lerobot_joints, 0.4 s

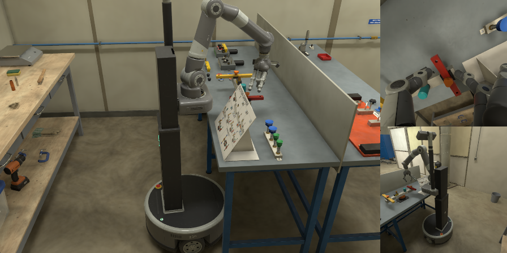R joints -24 12 -15 116 -13 61 118, 503 86 229, 0 0 -100, -61 -79 0, 52, tips 0 -39 176, 30 125 157, 0 36 178, -30 118 163. Torso joints 807. Base. Camera -216 -1758 1078, 12 85 -51, 99 -15 -1
{"j1.pos": -24.5, "j2.pos": 12.0, "j3.pos": -14.9, "j4.pos": 116.0, "j5.pos": -12.5, "j6.pos": 61.5, "j7.pos": 118.5, "grip.pos": 34, "thumb_x.pos": 0.0, "thumb_y.pos": -38.6, "thumb_z.pos": 175.6, "index_x.pos": 30.3, "index_y.pos": 124.6, "index_z.pos": 157.1, "middle_x.pos": 0.0, "middle_y.pos": 36.3, "middle_z.pos": 177.9, "ring_x.pos": -30.3, "ring_y.pos": 118.1, "ring_z.pos": 162.8, "t1.pos": 807.2, "forward.pos": 0.0, "left.pos": 0.0, "turn_left.pos": 0.0}

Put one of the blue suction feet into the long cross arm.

{"j1.pos": -17.2, "j2.pos": 14.2, "j3.pos": -19.0, "j4.pos": 106.5, "j5.pos": -14.0, "j6.pos": 71.0, "j7.pos": 109.0, "grip.pos": 38, "thumb_x.pos": 0.0, "thumb_y.pos": -41.4, "thumb_z.pos": 175.6, "index_x.pos": 30.3, "index_y.pos": 124.4, "index_z.pos": 157.5, "middle_x.pos": 0.0, "middle_y.pos": 39.3, "middle_z.pos": 177.9, "ring_x.pos": -30.3, "ring_y.pos": 124.4, "ring_z.pos": 157.7, "t1.pos": 807.1, "forward.pos": 0.0, "left.pos": 0.0, "turn_left.pos": 0.0}
